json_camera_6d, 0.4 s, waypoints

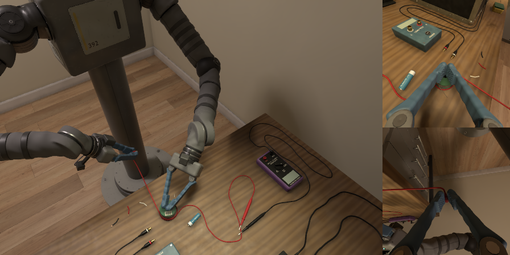R -216 95 916, 51 21 83, -61 -59 53, 6. L -74 245 786, -42 90 -9, -86 -37 34, 0. Camera 798, -1 -66 -75
{"right": {"position": [-0.216, 0.095, 0.916], "rotation": [-0.599, 0.782, 0.172, -0.614, -0.587, 0.528], "gripper": 0.006}, "left": {"position": [-0.074, 0.245, 0.786], "rotation": [-0.274, -0.224, -0.935, -0.863, -0.371, 0.342], "gripper": 0.000}}

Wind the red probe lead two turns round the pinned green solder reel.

{"right": {"position": [-0.178, 0.080, 0.934], "rotation": [-0.600, 0.781, 0.174, -0.614, -0.589, 0.526], "gripper": 0.000}, "left": {"position": [-0.073, 0.249, 0.791], "rotation": [-0.274, -0.217, -0.937, -0.865, -0.370, 0.339], "gripper": 0.000}}
